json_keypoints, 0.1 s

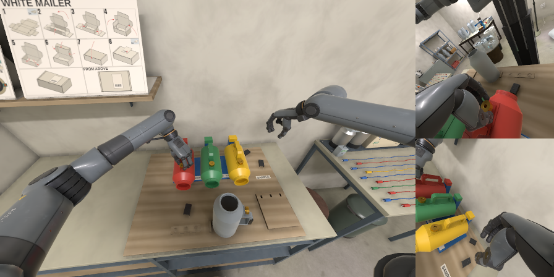R 591 -346 335, 0 1 -100, 91 42 0, 32, tips 17 23 124, 26 71 124, 6 71 125, -13 40 67. L 558 75 197, 0 0 -100, 65 76 0, 22, tips 17 -27 123, 25 -67 124, 6 -65 124, -13 -40 62. Base. Head -5 41. Camera 134 -8 723, 75 -6 -66, -9 -100 0
{"right": {"points": [591.0, -346.5, 454.7, 567.3, -356.6, 334.7, 614.2, -334.8, 334.7], "thumb": [17.3, 22.6, 123.6], "index": [25.7, 70.9, 124.3], "middle": [5.6, 70.8, 124.6], "ring": [-13.1, 40.3, 66.5]}, "left": {"points": [558.2, 74.4, 316.9, 571.6, 90.9, 196.9, 544.3, 58.9, 196.8], "thumb": [17.0, -27.5, 122.6], "index": [25.3, -66.6, 123.9], "middle": [5.6, -65.4, 124.3], "ring": [-13.2, -40.3, 62.3]}, "base": [0.0, 0.0, 0.000], "head": [-0.086, 0.721]}

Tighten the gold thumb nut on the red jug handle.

{"right": {"points": [590.8, -345.5, 455.0, 567.1, -355.8, 335.0, 613.9, -334.0, 335.0], "thumb": [17.9, 22.3, 123.1], "index": [25.5, 70.7, 124.3], "middle": [5.6, 70.7, 124.5], "ring": [-13.2, 40.3, 66.6]}, "left": {"points": [557.7, 75.6, 316.7, 562.6, 98.4, 196.7, 551.8, 53.3, 196.7], "thumb": [17.1, -25.9, 122.0], "index": [25.2, -69.7, 124.1], "middle": [5.6, -67.7, 123.8], "ring": [-13.2, -40.2, 62.4]}, "head": [-0.085, 0.721]}
